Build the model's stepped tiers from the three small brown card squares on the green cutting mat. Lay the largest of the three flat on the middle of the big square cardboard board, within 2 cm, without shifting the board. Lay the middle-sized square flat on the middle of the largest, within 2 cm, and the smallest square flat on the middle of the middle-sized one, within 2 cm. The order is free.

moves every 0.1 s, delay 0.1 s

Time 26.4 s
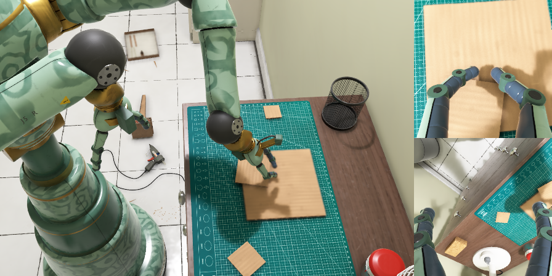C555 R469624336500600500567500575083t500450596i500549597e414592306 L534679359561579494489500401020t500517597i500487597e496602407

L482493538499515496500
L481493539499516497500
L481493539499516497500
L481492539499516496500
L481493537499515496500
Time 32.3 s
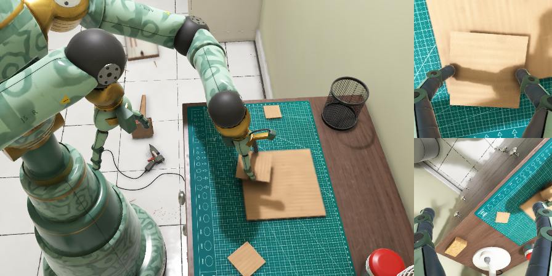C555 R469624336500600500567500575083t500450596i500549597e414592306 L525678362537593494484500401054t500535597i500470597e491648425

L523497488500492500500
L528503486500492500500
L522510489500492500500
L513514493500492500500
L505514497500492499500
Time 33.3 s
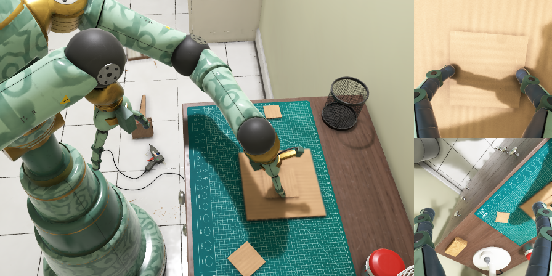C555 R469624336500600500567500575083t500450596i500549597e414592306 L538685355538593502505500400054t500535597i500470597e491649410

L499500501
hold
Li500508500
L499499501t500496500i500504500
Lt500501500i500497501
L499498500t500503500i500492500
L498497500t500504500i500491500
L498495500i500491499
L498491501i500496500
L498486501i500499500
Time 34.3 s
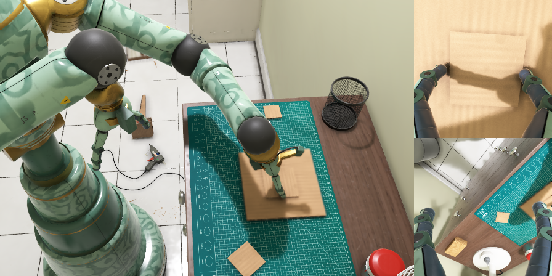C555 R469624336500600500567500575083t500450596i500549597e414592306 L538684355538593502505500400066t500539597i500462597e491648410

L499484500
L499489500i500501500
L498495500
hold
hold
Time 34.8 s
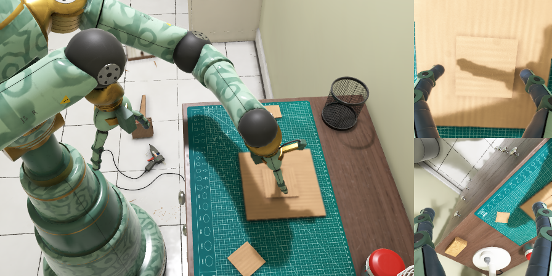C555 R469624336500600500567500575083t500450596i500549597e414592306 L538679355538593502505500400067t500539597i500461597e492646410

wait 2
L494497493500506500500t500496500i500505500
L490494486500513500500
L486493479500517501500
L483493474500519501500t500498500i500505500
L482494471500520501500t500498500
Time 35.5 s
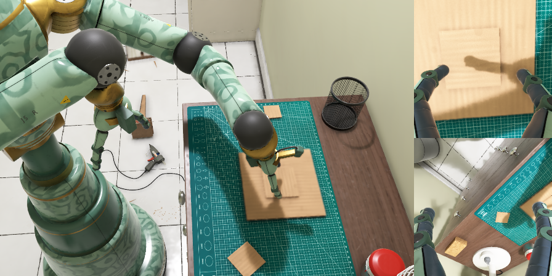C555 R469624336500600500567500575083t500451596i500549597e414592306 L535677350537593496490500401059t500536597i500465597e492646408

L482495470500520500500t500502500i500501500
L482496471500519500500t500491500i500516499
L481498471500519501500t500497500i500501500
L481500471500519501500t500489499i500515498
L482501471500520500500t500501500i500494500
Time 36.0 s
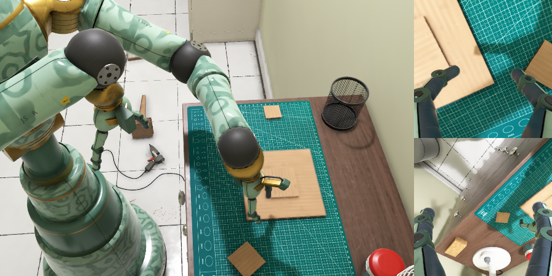C555 R469624336500600500567500575083t500450596i500549597e414592306 L526676334532593484455500411044t500530597i500475597e491645400

L482502471500520500500t500502500
L483504473501519501500t500504500
L486504478501517501500
L489503484500514500500
L493501492
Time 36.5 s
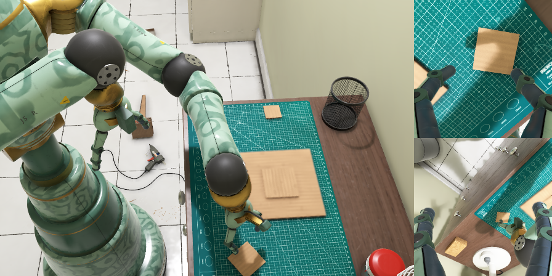C555 R468624336500600500567500575083t500450596i500549597e414592306 L518678319523594475427500432049t500531597i500470597e488643390

L497500499500502500500
L499499501
hold
hold
L501508498
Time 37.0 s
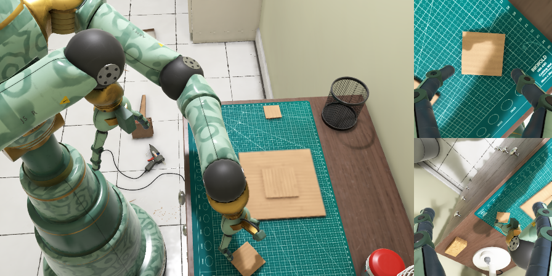C555 R468624336500600500567500575083t500450596i500549597e414592306 L516678317522594474423500437050t500531597i500470597e487643388

L504516496
L504517495
L503514497
L501510498
L500506499
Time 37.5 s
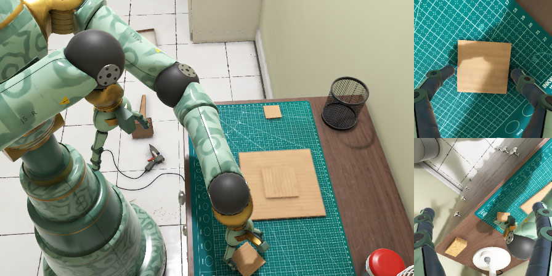C555 R468624336500600500567500575083t500450596i500549597e414592306 L518686314522594474423500437050t500531597i500470597e485644385

hold
hold
hold
Lt500495500i500505500
hold
Li500505500
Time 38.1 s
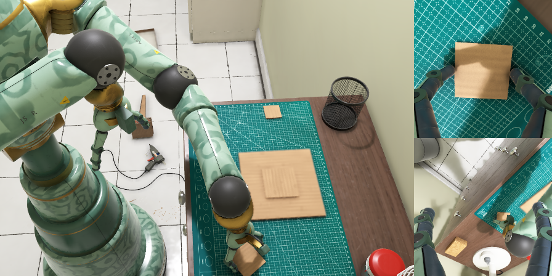C555 R468624336500600500567500575083t500451596i500549597e414592306 L519687314522594474423500437047t500529597i500471597e485645384

hold
Lt500493499i500511499
Lt500492499i500512498
Lt500492499i500512498
L499497501
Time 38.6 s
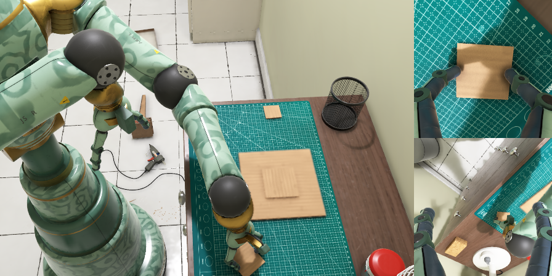C555 R468624336500600500567500575083t500451596i500549597e414592306 L519686314522594474423500437038t500525596i500476596e485645384

L499494501
L499490501t500494499i500509499
L498487501t500496499i500506499e499499498
L498486501e500497498
L498487501e501496498
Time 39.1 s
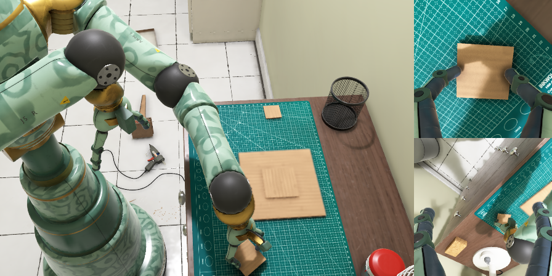C555 R468624336500600500567500575083t500450596i500549597e414592306 L519682314522594473423500437038t500525596i500476597e485644384

L499491501
hold
hold
L499499503500501500500
L503497512500505500500
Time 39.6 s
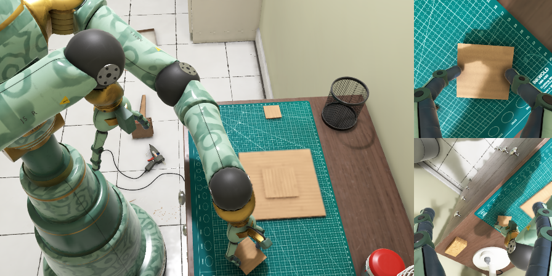C555 R468624336500600500567500575083t500450596i500549597e414592306 L519680314522594474423500437038t500525596i500476597e486643384

L509495523500510500500
L516494535500514500500
L520494543500515500500
L521495547500515500500
L521497547500516500500
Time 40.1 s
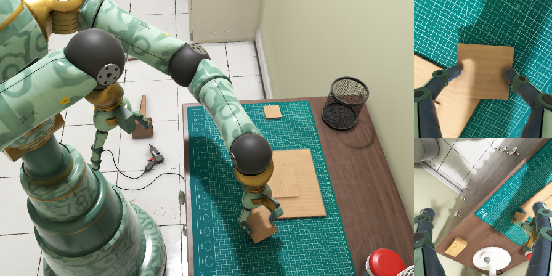C555 R469624336500600500567500575083t500450596i500549597e414592306 L526677330515594470411500454038t500525596i500476597e491643398

L521500547500516500500
L521502545500516500500
L517506538500516500500
L512510528500515500500
L507512517500513500500
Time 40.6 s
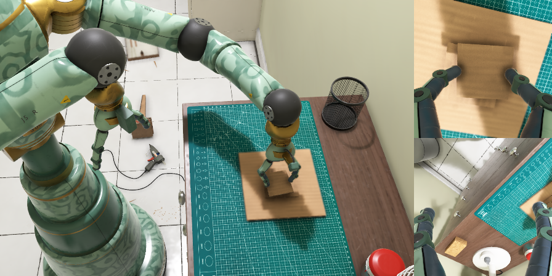C555 R469624336500600500567500575083t500450596i500549597e414592306 L537679352506594466402500482038t500525596i500476597e494642415

L502512508500510500500
L499509502500506499500
L498505500
L498502500
hold
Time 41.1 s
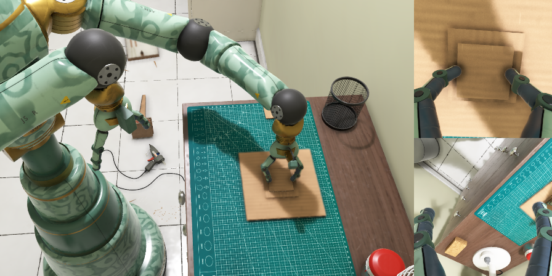C555 R469624336500600500567500575083t500450596i500549597e414592306 L539684355502594466400500495038t500525596i500476596e494643416

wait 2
L498499500i500505500
Lt500499500i500501500
L498498500t500504500i500496500
Lt500506500i500494500
L498494500i500493500
L498490500i500496500
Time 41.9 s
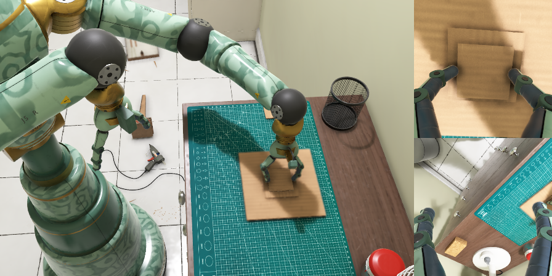C555 R469624336500600500567500575083t500450596i500549597e414592306 L539684355502594466400500495046t500529596i500472596e494643416

L498486500
L498484500
L498489500
hold
hold
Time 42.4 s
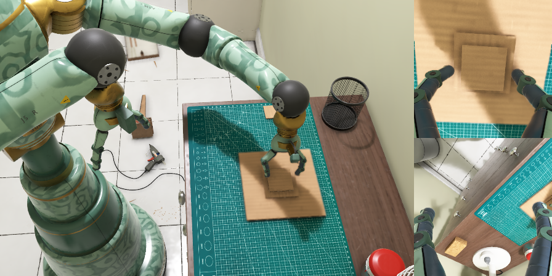C555 R469624336500600500567500575083t500450596i500549597e414592306 L539678355502594466400500495050t500531596i500470596e495641417

hold
hold
hold
L498498500
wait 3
L498497512t500495500i500506500
L498494525
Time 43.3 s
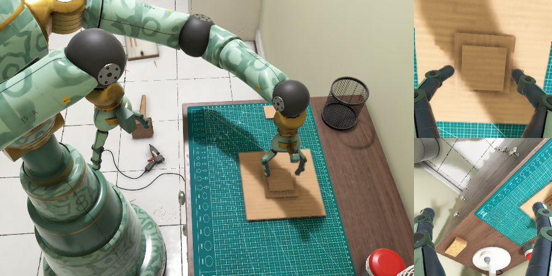C555 R469624336500600500567500575083t500450596i500549597e414592306 L539678355502594466400500494050t500531596i500470596e495641417

L498493536500499500500t500495500
L498493543t500496500i500506500
L498494547500499500500t500485497i500521495
L498496548t500495499i500507499
L498499547500499500500t500503501i500496501
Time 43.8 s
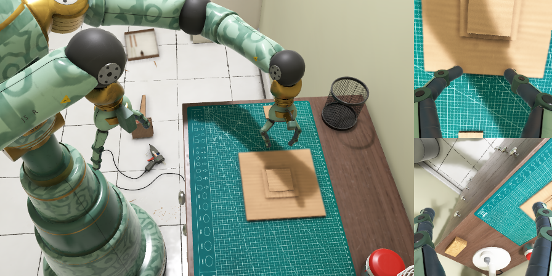C555 R469624336500600500567500575083t500450596i500549597e414592306 L539676374503594466400500493030t500521596i500481596e493639434

L498501547t500507502
L498503547500499500500
L499504545
L499504537500499500500
L499504527
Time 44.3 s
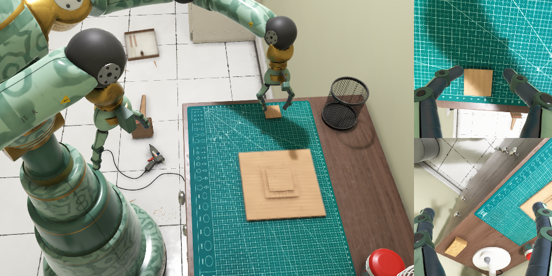C555 R469624336500600500567500575083t500450596i500549597e414592306 L539677399503594466400500492035t500523597i500477597e486632452

L498502514
hold
hold
hold
L499508496
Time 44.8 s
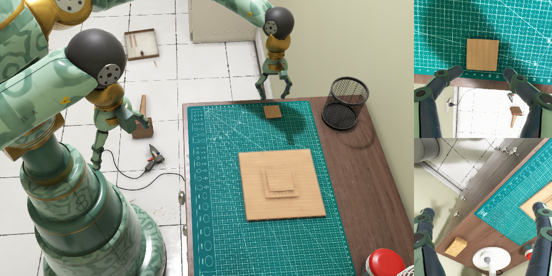C555 R469624336500600500567500575083t500450596i500549597e414592305 L539678407503594466400500491036t500524597i500477597e485629455

L500516493
L500517492
L500513494
L499509496
L498505498
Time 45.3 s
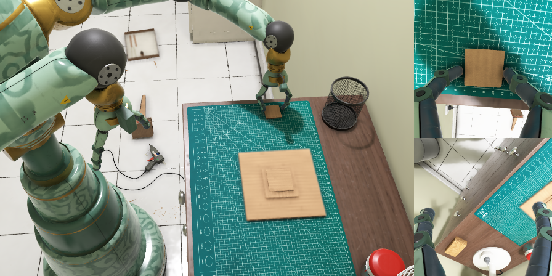C555 R469624336500600500567500575083t500450596i500549597e414592305 L540685404503594466400500491036t500524597i500477597e486633452

L498502499
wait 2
Lt500497500i500502500
Lt500495500i500505500
Lt500495500
Lt500497499i500505499
Lt500494498i500510497
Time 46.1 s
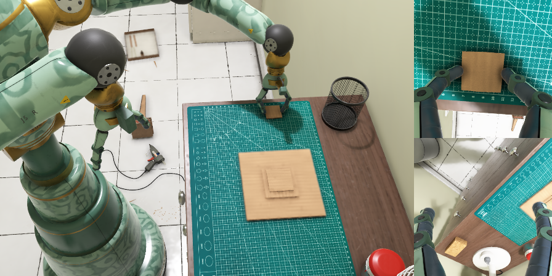C555 R469624336500600500567500575083t500451596i500549597e414592306 L540687403503594466400500491033t500521597i500478597e486634452

L499497500
L499495500t500493498i500510498
L498491500t500496499i500506499
L498488500t500497500i500504500
L498486500
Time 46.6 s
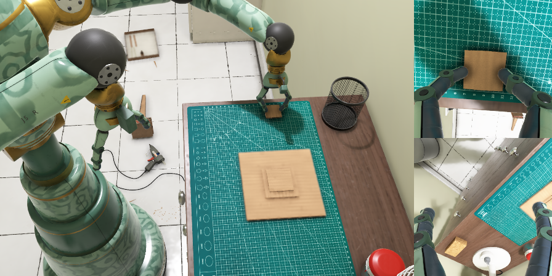C555 R469624336500600500567500575083t500450596i500549597e414592306 L540685403503594466400500491026t500519596i500482596e486634452

L498486500
L498490500
L498495500
hold
hold
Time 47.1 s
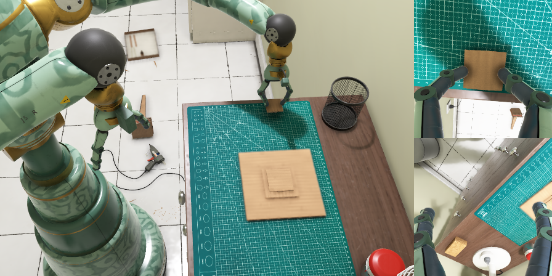C555 R469624336500600500567500575083t500450596i500549597e414592305 L540680403503594466400500491026t500518596i500482596e486632453

L498496488
L498494475
L498494461500501500500
L498494451
L497494447500501500500
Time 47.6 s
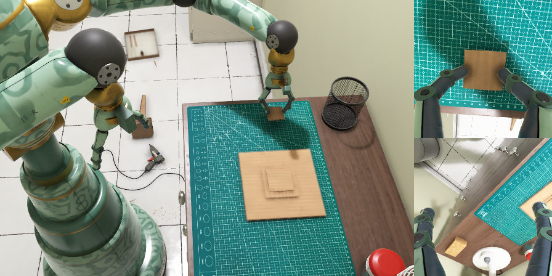C555 R469624336500600500567500575083t500450596i500549597e414592305 L540678394503594466400500492026t500518596i500482596e488635447

L497495447
L497498447500501500500
L497500448
L497504457500501500500
L498508468
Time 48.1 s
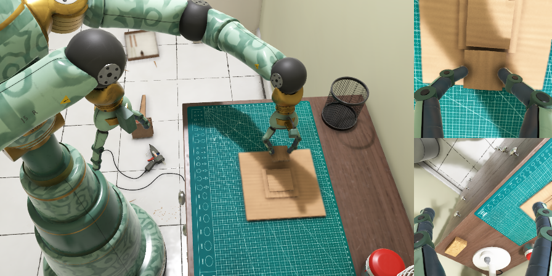C555 R469624336500600500567500575083t500450596i500549597e414592306 L539677365502594466400500493026t500518596i500482596e494640426

L498511481500501499500
L498512491
L498510497
L498506500
hold
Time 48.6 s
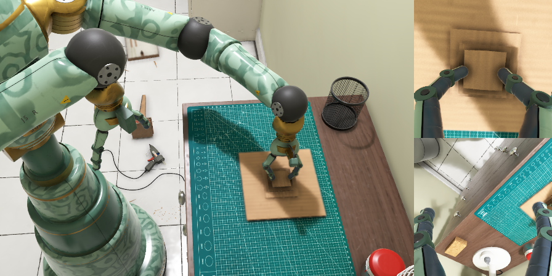C555 R469624336500600500567500575083t500450596i500549597e414592306 L539683355502594466400500494026t500518596i500482596e494643416

L498500500
hold
hold
hold
L498499500t500497499i500505499
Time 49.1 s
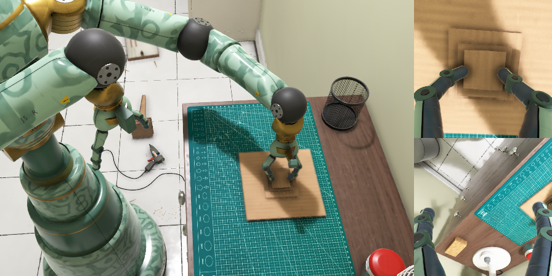C555 R469624336500600500567500575083t500450596i500549597e414592306 L539683355502594466400500494026t500518596i500482596e494643416

Lt500499499i500503499
L499498501t500503500i500497500
L499497501t500507500i500492500
L498494500t500508501
L497488501
L498479505i500497500
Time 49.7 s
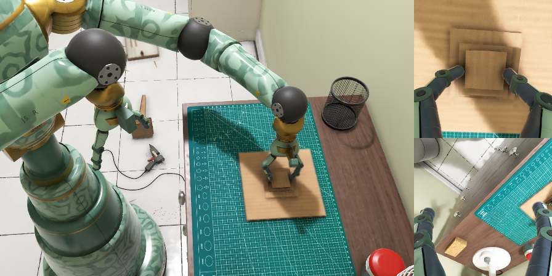C555 R469624336500600500567500575083t500450596i500549597e414592306 L539682355502594466400500494037t500524596i500477596e494643416

L498470510
L497463519
L496461528
L496467530
L496477526
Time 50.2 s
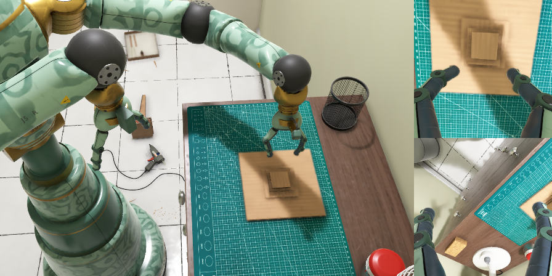C555 R469624336500600500567500575083t500450596i500549597e414592306 L539667363502594466400500494042t500527597i500474596e495637425

L497488515
L498496505
hold
hold
hold
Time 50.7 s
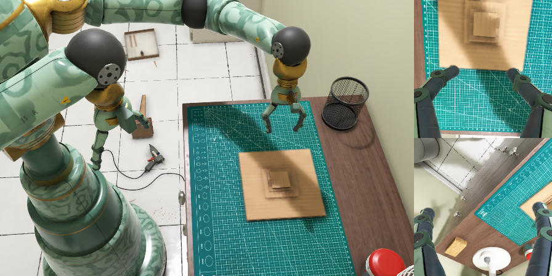C555 R469624336500600500567500575083t500450596i500549597e414592306 L538661370502594466400500494042t500527597i500474596e495634431

hold
hold
hold
hold
hold
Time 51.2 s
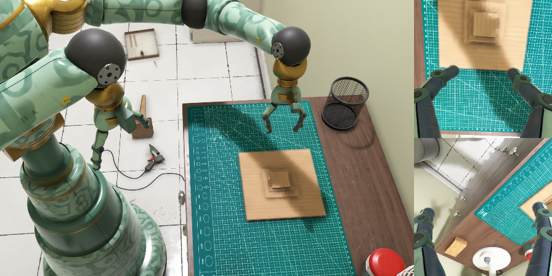C555 R469624336500600500567500575083t500450596i500549597e414592306 L538661370502594466400500494042t500527597i500474596e495634431

hold
hold
hold
hold
hold
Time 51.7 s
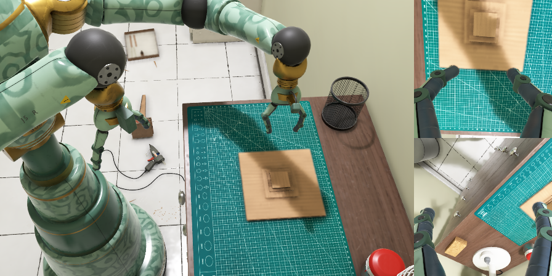C555 R469624336500600500567500575083t500450596i500549597e414592306 L538661370502594466400500494042t500527597i500474596e495634431

done
